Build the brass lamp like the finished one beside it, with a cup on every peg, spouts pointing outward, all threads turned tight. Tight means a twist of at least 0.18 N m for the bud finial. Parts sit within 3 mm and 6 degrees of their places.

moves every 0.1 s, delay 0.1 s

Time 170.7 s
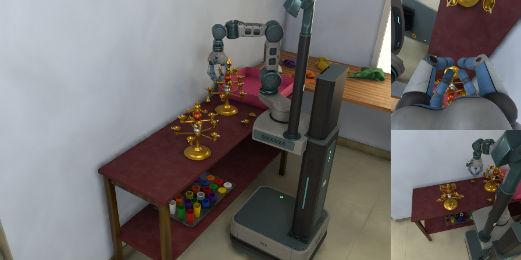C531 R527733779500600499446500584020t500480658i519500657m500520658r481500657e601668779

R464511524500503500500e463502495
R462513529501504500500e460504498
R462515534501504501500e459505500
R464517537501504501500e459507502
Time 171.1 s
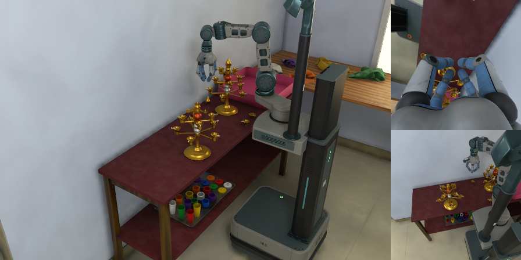C531 R514737789501600499450501586020t500480658i519500657m500520658r481500657e585669778

R468519539501504501500e461508505
R473520540501504501500e463510507
R478521540501504501500e467511508
R483521538501504500500e471511508
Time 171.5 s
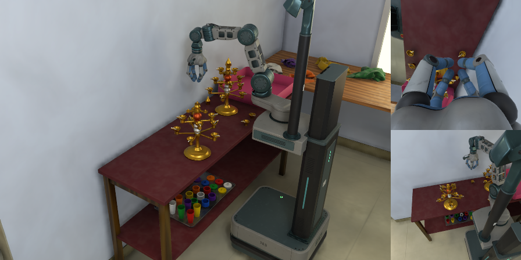C531 R500746807500600499455501589020t500480658i519500657m500520658r481500657e568672781

R488519534501503500500e476510508
R492517529501503501500e482509507
R495514523e487508506
R497510517e491506504
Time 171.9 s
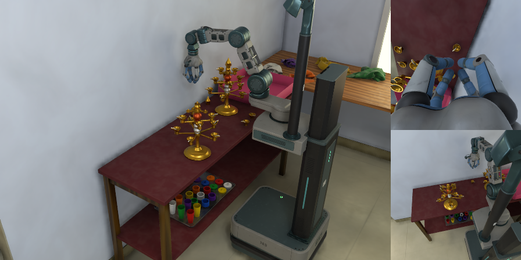C531 R495754821500600499460501591020t500480658i519500657m500520658r481500657e557677785

R499505510501501500500
hold
hold
R500500500
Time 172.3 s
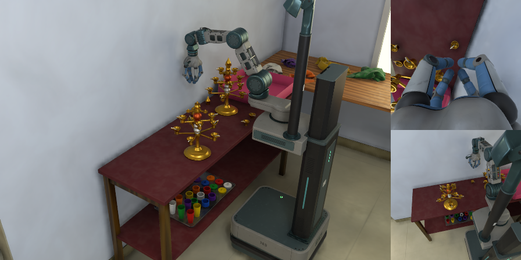C531 R495756824500600500460500592020t500480658i519500657m500520658r481500657e555679786

hold
R501500502
R507501514500502500500
R514503528501503499500
R519504540501504499500
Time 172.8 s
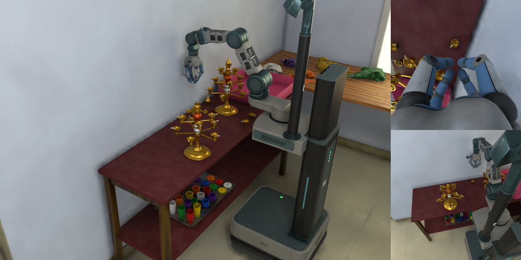C531 R497757828500600500462500593020t500480658i519500657m500520658r481500657e555679787

R521505544501505499500
R523506546502505499500
R524507546502505499500
R524508544502505499500
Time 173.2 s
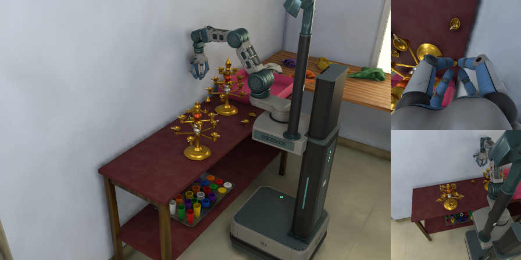C531 R506759847502600502468499595020t500480658i519500657m500520658r481500657e557682796

R523511542502505499500
R520515535502504499500
R517518528
R513518519501501500500
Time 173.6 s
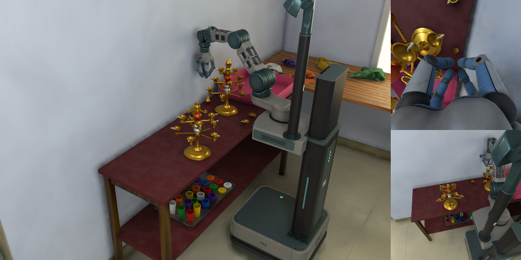C531 R515763862504600503474498597020t500480658i519500657m500520658r481500657e559687806

R510518513
R507519507
R503520503500499500500
R501520500501497500500
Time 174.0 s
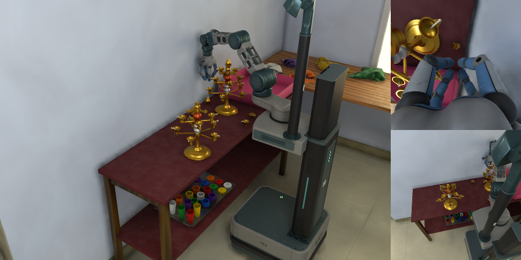C531 R520772868504600504475497597020t500480658i519500657m500520658r481500657e560689810

R500521499501496500500
R499521498501495499500
R499521498500495499500
R498521498500495499500
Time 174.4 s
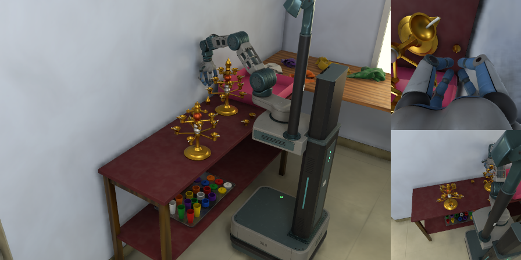C531 R520781868505600505469497595020t500480658i519500657m500520658r481500657e559691811

R499521498500495500500
R499520498500495500500
R499519498499497500500
R498518499
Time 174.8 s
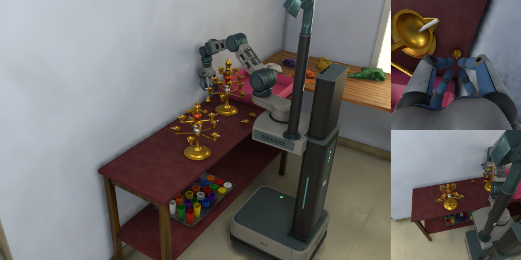C531 R519790867505600505462497593020t500480658i519500657m500520658r481500657e557694813

R499517500499500501500
R500515500499501501500
R501514500499504500500
R500513501500505500500
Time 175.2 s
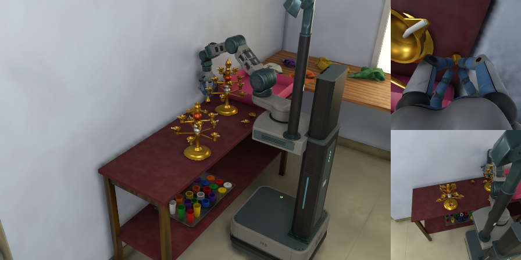C531 R519797867504600503463499593020t500480658i519500657m500520658r481500657e556697815

R500511500500504501500
R501506500500503501500
hold
hold
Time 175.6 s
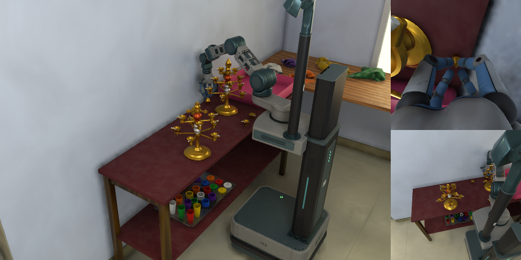C531 R519801867504600503468498595020t500480658i519500657m500520658r481500657e555700816

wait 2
R499504500501502500500t500496500i505500500m500504500r496500500
R499508500501505500500t500494500i506500500m500506500r494500500
R500510500501506500500t500490500i510500500m500510500r489500500
R501510501501507500500i508500500
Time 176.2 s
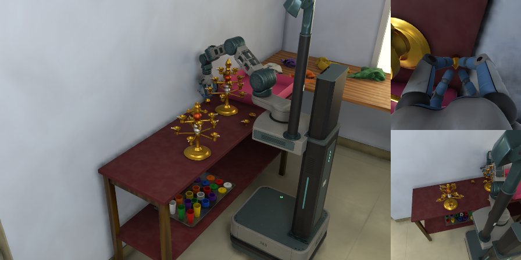C531 R519802867504600504470498595023t500479658i521500658m500521658r479500657e555700816

R501510501500507500500r494500500
R500510501500506500500
R501510501500504500500
R501510501501503500500
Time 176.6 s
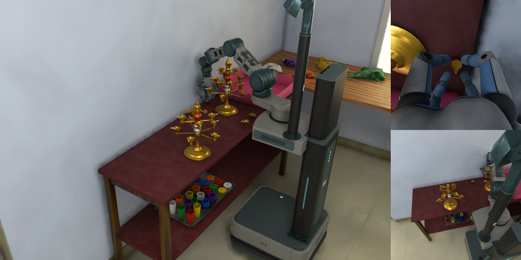C531 R519807867504600504481497598041t500470658i530500658m500530658r470500657e554703817

R501509501
R501507501500501501500t500506500i495500500m500495500r505500500
R501505500
R501504500t500506500i495500500m500495500r505500500
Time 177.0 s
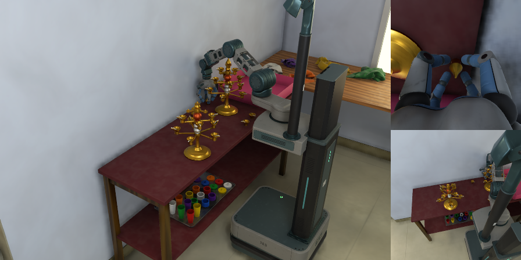C531 R519811868504600504484497599040t500471658i530500658m500529658r470500657e553705818

R500503500t500506500i495500500m500494500r505500500
R500502500t500506500i495500500m500499500r505500500
Rt500501500i495500500r501500500
Rt500506497i492500497m500490496r508500497
